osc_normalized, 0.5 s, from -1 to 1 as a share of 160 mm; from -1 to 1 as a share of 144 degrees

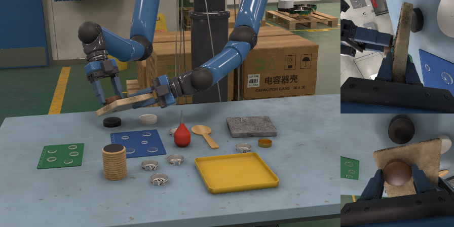R 556 -325 904, 36 31 -88, -70 71 -3, 59. L 562 -247 895, 14 -95 -27, 36 30 -88, 23. Base. Camera 2040 -29 1372, -94 -7 -33, -6 100 -3

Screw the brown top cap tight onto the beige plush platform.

[-0.002, 0.003, -0.006, 0.150, 0.126, -0.367, -0.05, 0.000, 0.000, 0.000, 0.000, 0.000, 0.000, 1.00, 0.000, 0.000, 0.000]
